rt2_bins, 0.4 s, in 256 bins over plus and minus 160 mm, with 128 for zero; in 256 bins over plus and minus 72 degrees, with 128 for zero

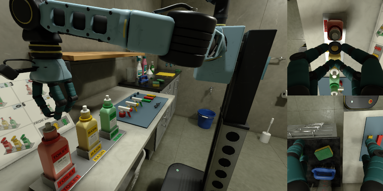R 348 -347 255, 0 0 -100, 0 100 0, 112, tips 19 -66 131, 19 66 131, -19 66 131, -19 -66 131. L 403 604 214, 0 0 -100, 100 3 0, 21, tips 19 18 130, 19 -19 131, -19 -7 130, -19 5 130. Base. Camera 70 795 376, 39 -86 -34, -90 -43 4

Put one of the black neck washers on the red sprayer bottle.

0 128 128 128 128 128 128 0 128 128 128 128 128 128 128 128 128 128 128 128 127 134 112 127 128 128 241 128 128 128 128 128 128 128 128 128 128 128 128 128 128 128
